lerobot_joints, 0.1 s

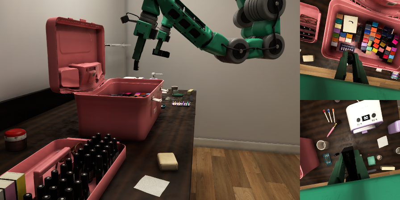R joints -4 -18 80 67 125 140 -50, 508 -203 1027, 34 0 -94, 0 -100 0, 24. L joints 29 -10 81 56 133 143 -81, 478 457 1027, 30 0 -95, 0 -100 0, 15. Torso joints 341. Base. Camera 248 1417 1086, 17 -96 -21, -98 -18 1
{"right_j1.pos": -4.4, "right_j2.pos": -18.1, "right_j3.pos": 80.1, "right_j4.pos": 66.9, "right_j5.pos": 124.7, "right_j6.pos": 140.1, "right_j7.pos": -50.1, "right_grip.pos": 23, "left_j1.pos": 28.8, "left_j2.pos": -10.3, "left_j3.pos": 80.8, "left_j4.pos": 55.8, "left_j5.pos": 132.7, "left_j6.pos": 143.1, "left_j7.pos": -80.8, "left_grip.pos": 14, "t1.pos": 340.9, "forward.pos": 0.0, "left.pos": 0.0, "turn_left.pos": 0.0}

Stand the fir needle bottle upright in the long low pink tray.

{"right_j1.pos": -4.7, "right_j2.pos": -17.9, "right_j3.pos": 79.9, "right_j4.pos": 66.9, "right_j5.pos": 124.7, "right_j6.pos": 140.0, "right_j7.pos": -49.8, "right_grip.pos": 21, "left_j1.pos": 29.0, "left_j2.pos": -9.9, "left_j3.pos": 80.8, "left_j4.pos": 55.4, "left_j5.pos": 132.7, "left_j6.pos": 143.1, "left_j7.pos": -81.0, "left_grip.pos": 9, "t1.pos": 340.9, "forward.pos": 0.4, "left.pos": 11.9, "turn_left.pos": 0.0}
